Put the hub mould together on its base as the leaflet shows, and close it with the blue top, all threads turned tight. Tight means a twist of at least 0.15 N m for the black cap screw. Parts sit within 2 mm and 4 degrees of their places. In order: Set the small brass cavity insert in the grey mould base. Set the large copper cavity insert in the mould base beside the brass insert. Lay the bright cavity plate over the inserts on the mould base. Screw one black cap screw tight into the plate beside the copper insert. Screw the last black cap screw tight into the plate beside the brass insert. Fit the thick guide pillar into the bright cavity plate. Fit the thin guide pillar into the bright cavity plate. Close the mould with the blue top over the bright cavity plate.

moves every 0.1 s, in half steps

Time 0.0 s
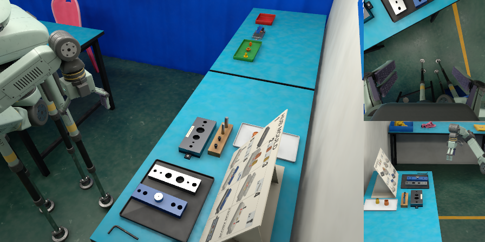C540 R419639428500600500425500434120e349615383

hold
B501501500
B502505500
B505511500
B507517500
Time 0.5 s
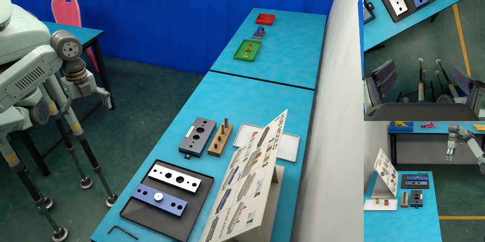C540 R420639429500600500425500434120e351615384

B510521501
B512526501
B514530500
B516534500
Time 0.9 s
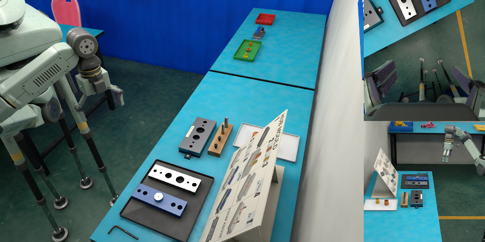C540 R432639432500600500425500434120e363615387

B517538501
B518540501
B520543500
B520543500
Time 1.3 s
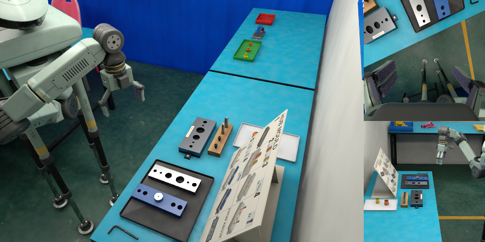C540 R450639438500600500425500434120e380615393

B521545501
B521545501
B520544501
B519542501
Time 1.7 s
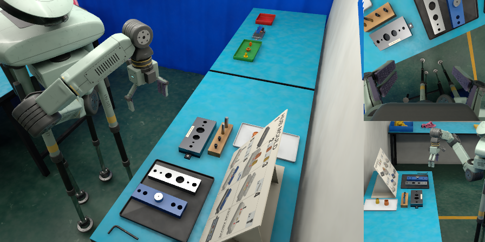C540 R467639443500600500425500433120e400615399

B518540501
B517537500
B516535500
B515531500
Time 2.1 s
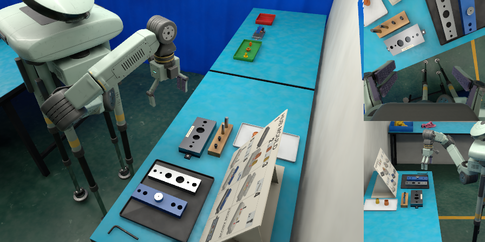C540 R486639449500600500425500433120e417615404

B512526501
B510521501
B508517500
B505512500
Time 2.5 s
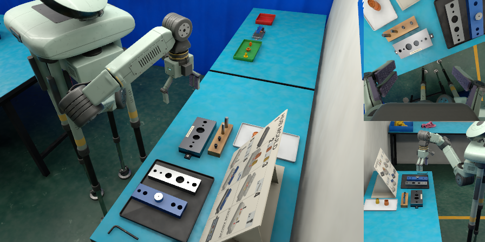C540 R497639453500600500426500433120e427615407

B502506500
hold
hold
hold
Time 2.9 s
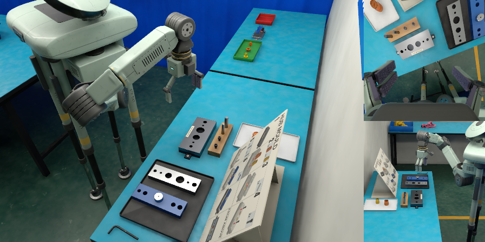C540 R498639453500600500426500433120e429615408

hold
R520500498500500500460
R543502495500502500460
R570508495500508500460
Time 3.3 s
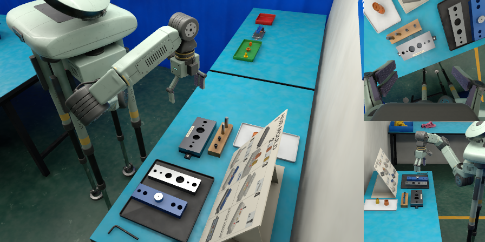C540 R502639453500600500425500434117e432614408

R592514494500512500460
R605520495500516500460
R610526496498518499460
R607530496498518499460e588520517
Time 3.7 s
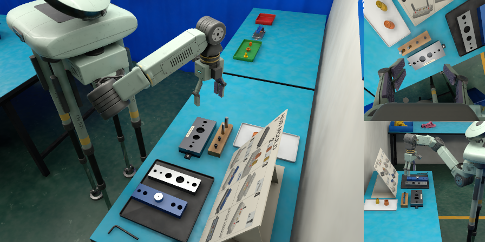C540 R523643452499600500419499442084e448613412

R609534497499516497466e592532518
R609540497499518497500e586528523
R605544495499518497500
R600546492499518497500
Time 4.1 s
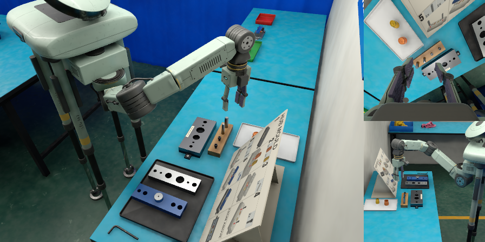C540 R542650451499600500413499451052e466618417

R602552489499516497500
R600558488499512497500
R593560485499508497500
R589566479
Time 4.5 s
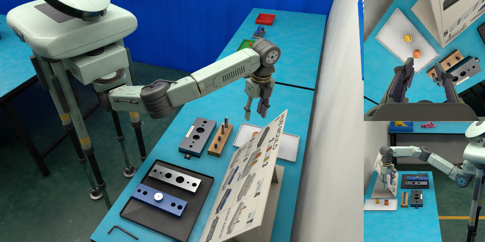C540 R565662448499600500408499461050e481625425

R587572475
R575578475e551540535
R558576476e539534528
R539566481
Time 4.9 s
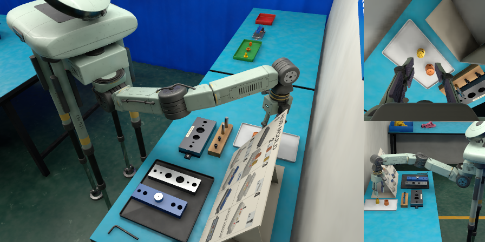C540 R580677444499600500408499461050e492633433

R522550487
R508528495
hold
hold
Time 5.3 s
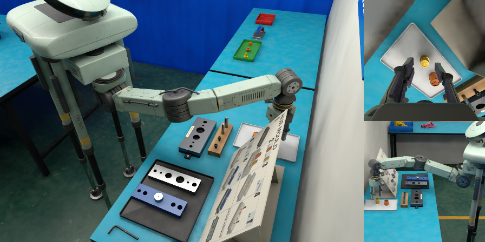C540 R583684442500600500408500461050e494636433

hold
R498516499500500500487
R498532499
R498536499
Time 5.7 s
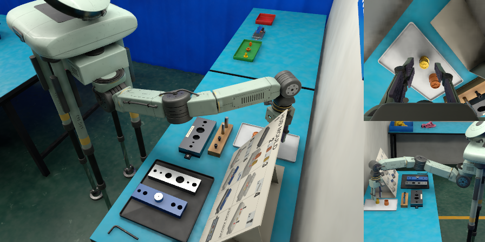C540 R583687442500600500408500461046e494638432

R500524500
R500512500
hold
hold
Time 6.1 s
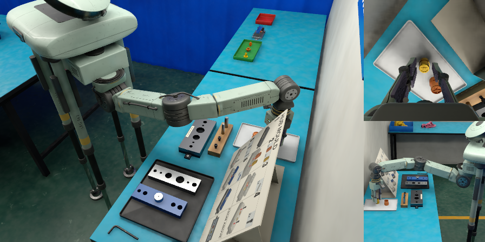C540 R583691442500600500408500461037e493639431

R500500500500500500463
hold
hold
hold
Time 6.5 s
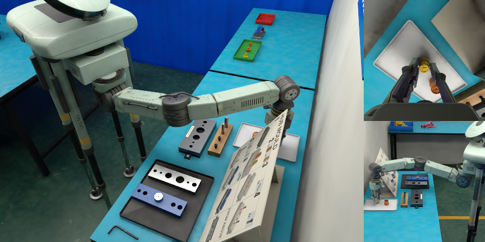C540 R583691442500600500408500461023e493639431

hold
hold
hold
hold
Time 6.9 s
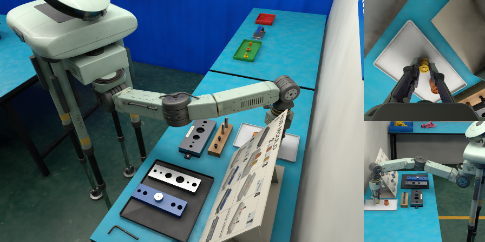C540 R583691442500600500408500461023e493639431

R500480500
R499456502
R491426507
R481410512
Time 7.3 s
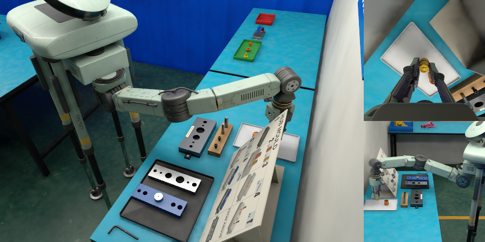C540 R582680443500600500408500461023e493636433

R448424518
R413450521
R393476520500504500500
R384488519502508501500
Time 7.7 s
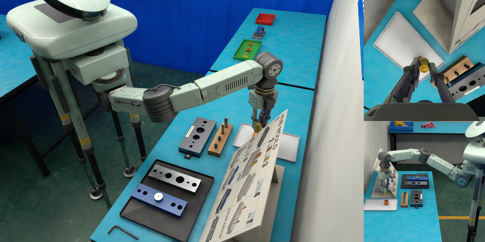C540 R564671447501600499407501463023e481627423

R382500518502516504500
R384504515502524504500
R384510515501528503500e416502450
R382512514502530501500e415512452
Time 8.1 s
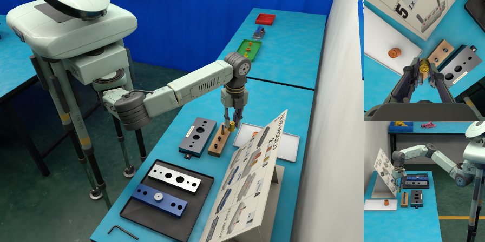C540 R540672450501600499402501478023e462624412

R385516513502528501500
R387520514501528503500
R392526513501526503500
R401532511502522501500
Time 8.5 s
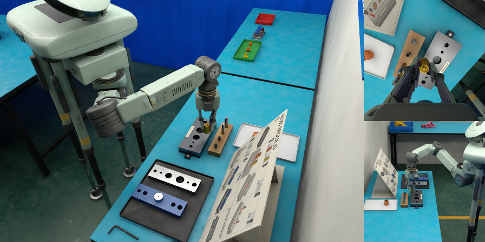C540 R517677453501600499400501497023e443624405

R430534507503512502500
R456532507
R482522503
hold
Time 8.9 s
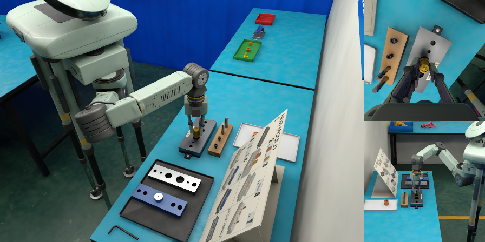C540 R509682454500600500400500501023e435627402

hold
R500498500
hold
R498502499500500504500
R500508500499500509500
R500508500
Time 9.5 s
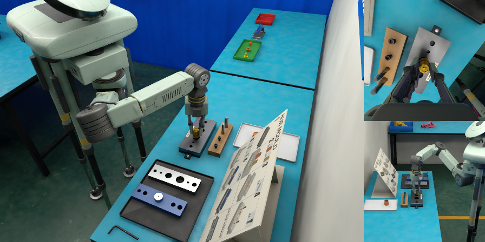C540 R509683454497600500400497501023e436627403

R502508501500500504500
hold
R503502499
R503502499
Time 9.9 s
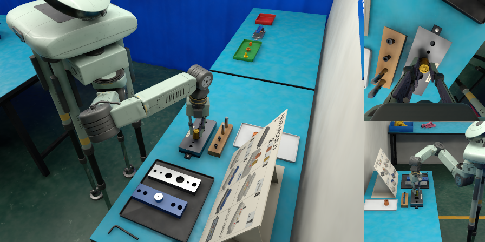C540 R509684454495600500400495501023e438627403

hold
hold
R500500500499500497500
R500502500499500495500
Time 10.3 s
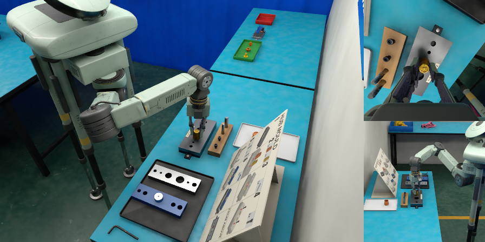C540 R509685454495600500400495501023e438627403

R497504501500500493500
hold
hold
hold
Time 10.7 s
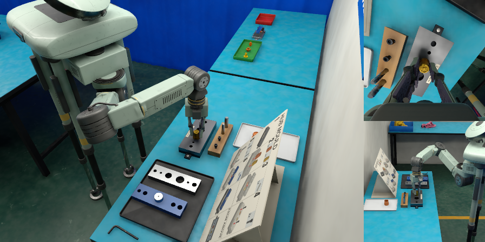C540 R509685454498600500400498501023e436627402

R500508500501500498500
R498516499
R498516499499500497500
R497510501
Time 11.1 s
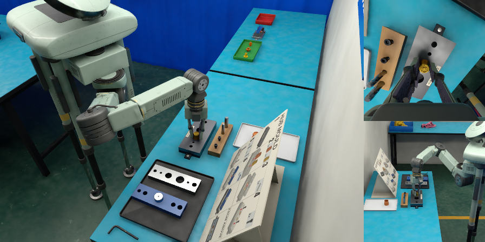C540 R509688454500600500400500501023e435629401

hold
R500502500
hold
hold
R500502500500500500514
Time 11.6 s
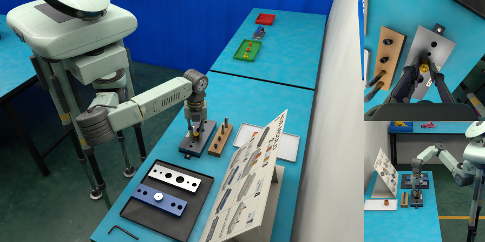C540 R509688454500600499400500501023e435629401

hold
hold
hold
hold
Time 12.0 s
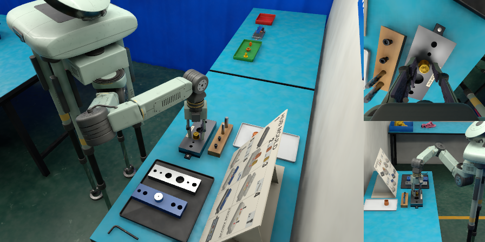C540 R509688454500600499400500501037e435629401

hold
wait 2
R500482500
R504464500500502500519
R519448500500504500500e522504502
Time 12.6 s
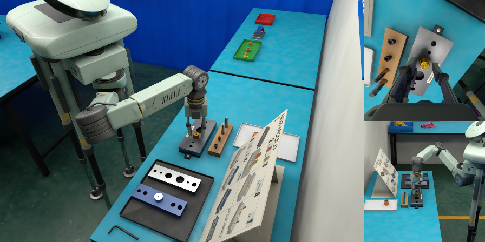C540 R509685454500600499400500501037e435627402

R539442500500508500500e542506504
R570446500500520500500e562490516
R592460499500530500500e575472531
R607474501500534500500
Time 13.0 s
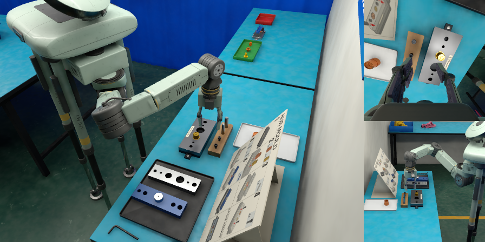C540 R524673454500600500402500517056e447626405

R609486500500534500500
R612494499498528499500
R610502498499520497500
R609512500499510497500
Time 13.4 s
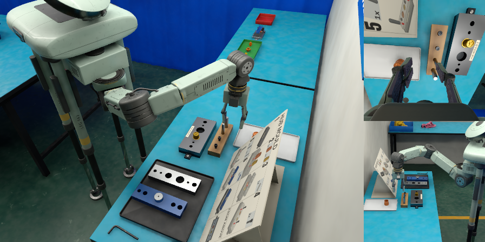C540 R544672454499600500406499534056e465624414

R609522500499504497500
R600534499
R587544498
R557546499
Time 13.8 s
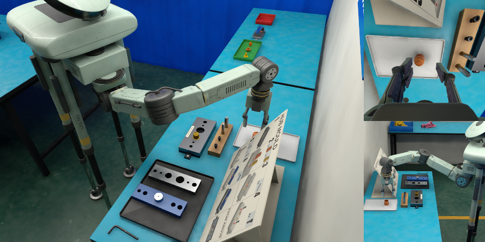C540 R567680453499600500407499535056e481629423

R531542500
R513526498
hold
hold
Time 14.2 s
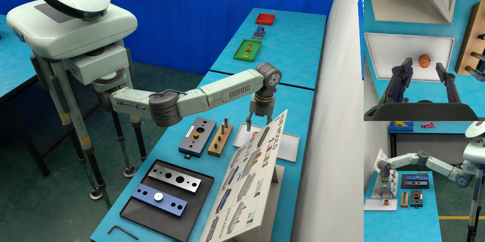C540 R569684453500600500406500535056e484632424

hold
R499518502500500500487
R499534502
R500536500
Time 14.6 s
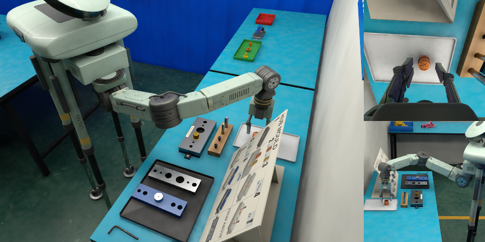C540 R569688453500600500406500535049e484634423

R500524500
R500512500
hold
hold
R499500502500500500460
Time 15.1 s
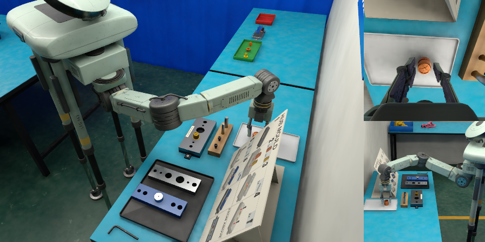C540 R569691453500600500406500535043e484635423

R499500502500500500460
R500500500500500500460
R500500500500500500462
R500500500
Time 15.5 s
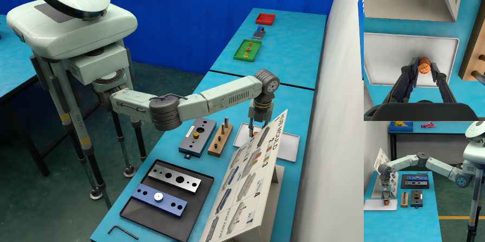C540 R569691453500600500406500535029e484635423

hold
hold
hold
R500480500
R497456501
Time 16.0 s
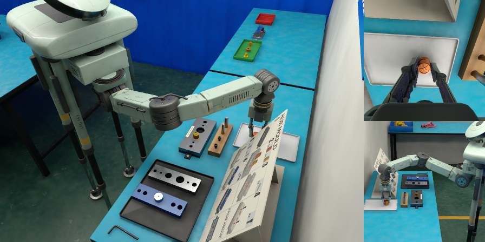C540 R569691453500600500406500535029e484635423

R484426504
R465412507
R441412509
R420426513
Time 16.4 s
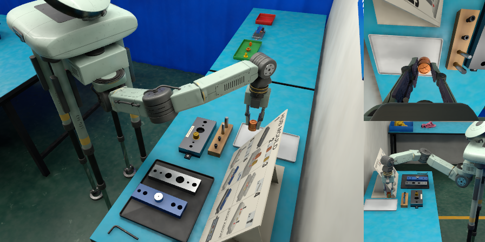C540 R562673455500600500406501535029e479626422

R404446517500506500500
R392462522502514501500e432490457
R387482521501524503500e432502455
R387498521501532503500e426496460
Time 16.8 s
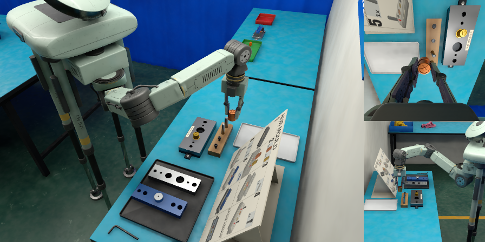C540 R541665459501600500410501544029e464622414

R387516521501536503500e429506463
R392532522501536503500e436526459
R409554516502532501500e446530466
R426568514502528501500
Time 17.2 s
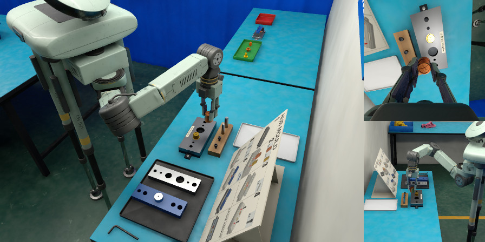C540 R520671463501600499423501564029e451625406

R454566510502518501500
R479550504
R493528500
hold
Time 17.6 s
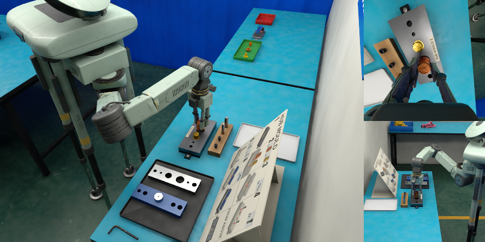C540 R513682464500600500429500570029e446629404

hold
hold
R502504501504502505500
R502508501507502509500
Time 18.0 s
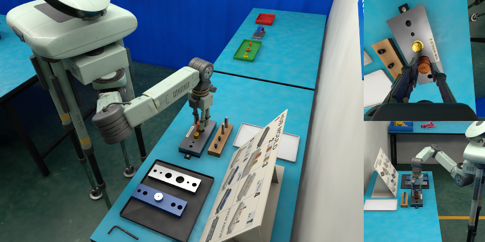C540 R513683464498600502429497570029e447629403

R503508499506500506500
R501506498
R498504499502500501500
R500504500
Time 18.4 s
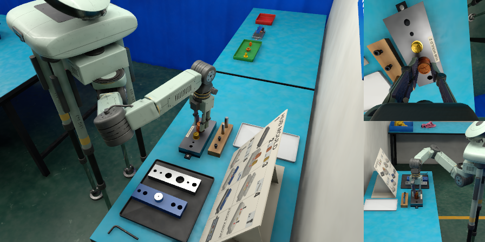C540 R513684464496600504429495570029e447631403

hold
R501500498
R502500497498500499500
R501500498497500498500
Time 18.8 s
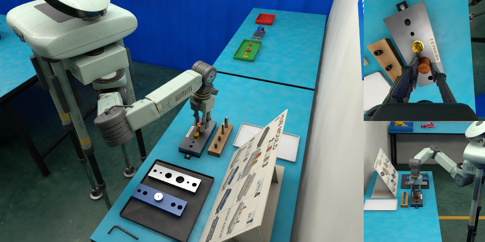C540 R514685464496600504429495570029e448631403

R500502500496500495500
R499504502496500495500
hold
hold
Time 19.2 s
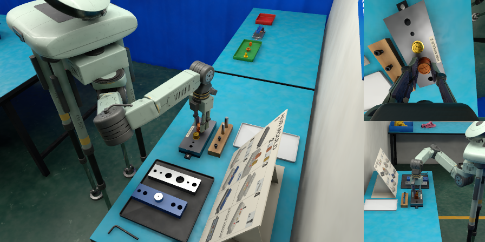C540 R514685464499600501429498570029e447631403

hold
R499506502499500497500
R499514502498500496500
R497516501
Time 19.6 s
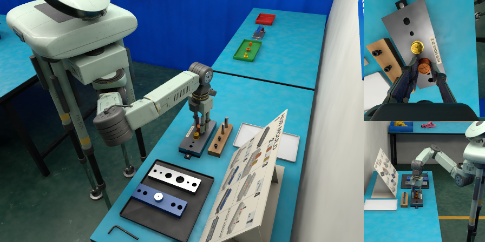C540 R513687464500600500429500570029e447631403

R500510500
R500504500
hold
hold
R500502500500500500514
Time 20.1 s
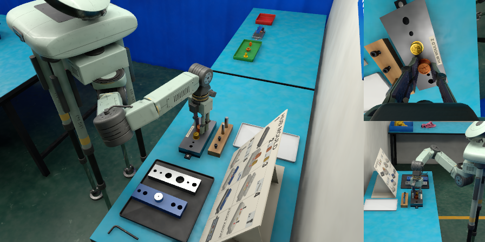C540 R513688464500600500429500570029e447631403

hold
R500502500
hold
hold
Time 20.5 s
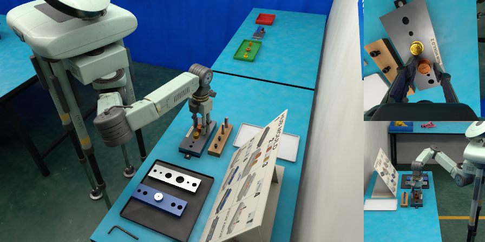C540 R513689464500600500429500570043e447631403

hold
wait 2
R500484500
R498468496500500500535
R488464474500504500500
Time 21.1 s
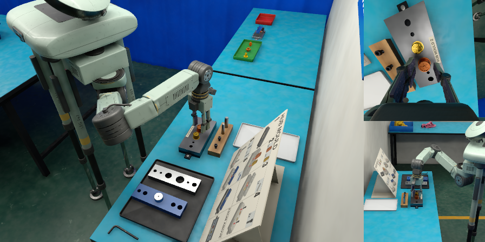C540 R513684464500600500429500571045e446630403

R478470447500512500500
R467480422500534500500
R459488408499554502500
R456494402499568502500
